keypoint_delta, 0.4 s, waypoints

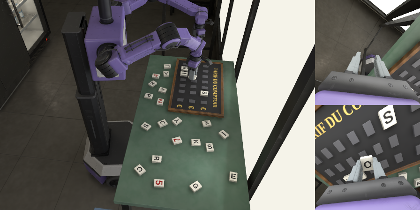R 213 1013 1224, -1 100 0, -44 -1 -90, 32. L 276 1013 1565, 0 100 0, 24 0 -97, 41. Base. Camera 1896, 0 72 70, 100 -1 0

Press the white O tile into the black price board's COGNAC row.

R524511590484499475521500529 L500500500 B500500500
